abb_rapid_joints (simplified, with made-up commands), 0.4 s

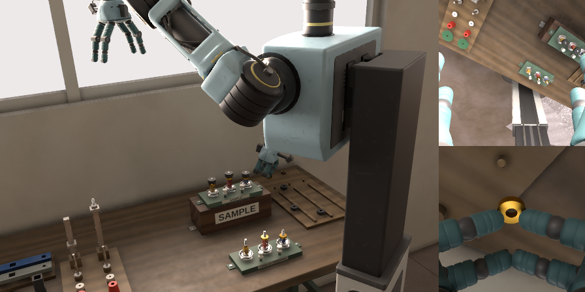R joints 39 67 -83 89 59 -38 -62, 424 -385 63, 24 3 -97, -12 99 0, 10, tips 19 -13 109, 19 13 109, -19 7 106, -19 -7 106. L joints 131 5 -128 43 -40 101 -62, 559 115 606, 0 0 -100, 0 -100 0, 112, tips 19 66 131, 19 -66 131, -19 -66 131, -19 66 131. Torso joints 833. Base. Camera -323 847 777, 57 -73 -37, -80 -59 -5
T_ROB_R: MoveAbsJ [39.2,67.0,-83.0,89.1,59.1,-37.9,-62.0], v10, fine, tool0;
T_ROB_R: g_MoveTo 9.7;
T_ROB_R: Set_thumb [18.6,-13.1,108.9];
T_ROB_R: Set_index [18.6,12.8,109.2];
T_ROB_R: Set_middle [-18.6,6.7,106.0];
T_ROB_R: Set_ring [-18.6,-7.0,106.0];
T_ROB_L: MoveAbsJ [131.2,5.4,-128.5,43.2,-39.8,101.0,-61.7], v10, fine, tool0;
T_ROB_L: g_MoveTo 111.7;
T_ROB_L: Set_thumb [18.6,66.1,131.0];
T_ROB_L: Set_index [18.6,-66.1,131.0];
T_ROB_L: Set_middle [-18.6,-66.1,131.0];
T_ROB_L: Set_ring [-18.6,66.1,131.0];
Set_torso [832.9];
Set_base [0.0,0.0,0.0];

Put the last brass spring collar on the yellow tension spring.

T_ROB_R: MoveAbsJ [37.8,77.6,-82.2,111.3,48.8,-44.1,-48.2], v300, fine, tool0;
T_ROB_R: g_MoveTo 0.0;
T_ROB_R: Set_thumb [18.6,-9.2,106.2];
T_ROB_R: Set_index [18.6,7.8,105.3];
T_ROB_R: Set_middle [-18.6,7.9,106.0];
T_ROB_R: Set_ring [-18.6,-8.2,105.9];
T_ROB_L: MoveAbsJ [131.3,5.5,-128.4,43.4,-39.8,101.0,-61.7], v10, fine, tool0;
Set_base [0.1,0.0,0.0];
